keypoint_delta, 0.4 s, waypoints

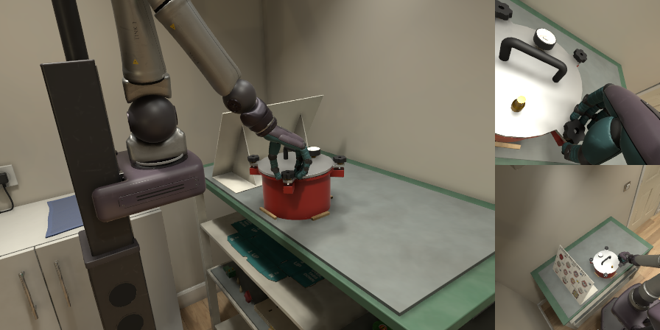R 81 314 812, 0 100 0, 98 0 22, 32, tips 15 19 125, 21 66 126, 4 66 126, -13 66 122, -28 70 109. Base. Camera 471, -3 33 94, 100 8 0

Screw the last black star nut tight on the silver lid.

R501500500520499517481499483t502528492i499484495m500492497r500493500l500491500 B500500500
